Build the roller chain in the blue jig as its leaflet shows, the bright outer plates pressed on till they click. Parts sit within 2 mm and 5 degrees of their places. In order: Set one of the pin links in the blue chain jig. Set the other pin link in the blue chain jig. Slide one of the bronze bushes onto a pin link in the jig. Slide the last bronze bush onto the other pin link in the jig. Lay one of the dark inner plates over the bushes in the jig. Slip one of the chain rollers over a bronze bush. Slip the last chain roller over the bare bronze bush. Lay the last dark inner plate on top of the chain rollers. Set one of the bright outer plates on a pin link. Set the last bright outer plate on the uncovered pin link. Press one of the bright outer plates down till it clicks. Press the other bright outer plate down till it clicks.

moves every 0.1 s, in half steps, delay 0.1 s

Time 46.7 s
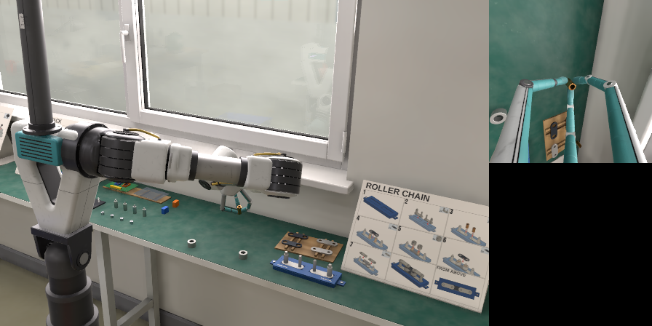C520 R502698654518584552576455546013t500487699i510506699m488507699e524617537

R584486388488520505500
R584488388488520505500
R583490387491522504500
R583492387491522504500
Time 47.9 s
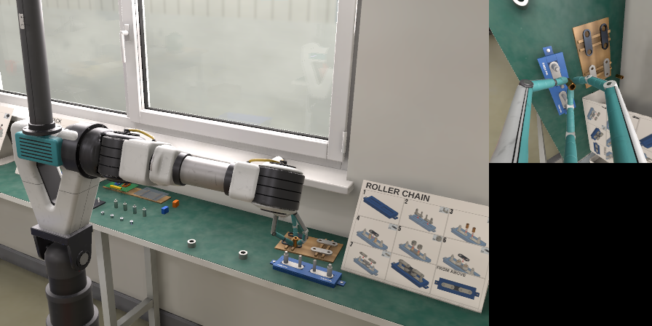C520 R546699598527592529591466522013t500487699i510506699m488507699e518604490

R511520483498504499500
hold
hold
hold
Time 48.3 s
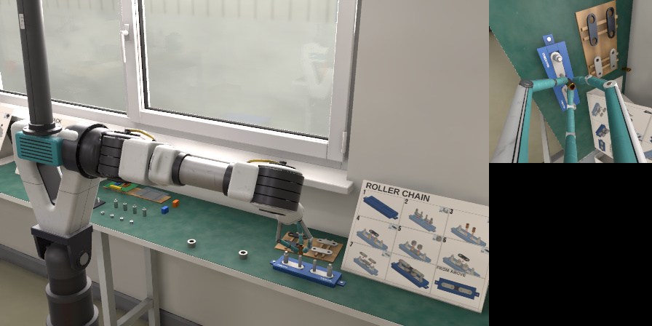C520 R549702594528592527592466520013t500487699i510506699m488507699e518604489

hold
hold
hold
R496496500
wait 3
R497498501
R497500501498500504500
R496504503495500504500
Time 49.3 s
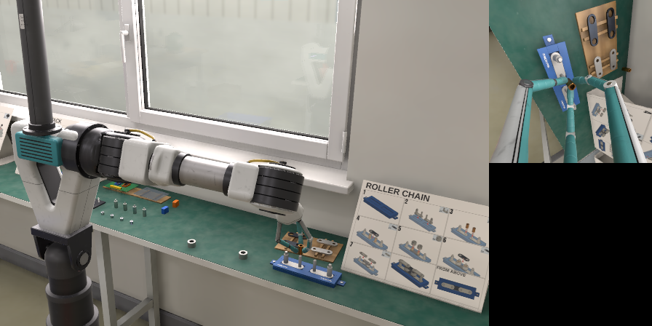C520 R549702595528592527592466520013t500487699i510506699m488507699e518604489

R498504504
R497506501
R498504499
R496504498
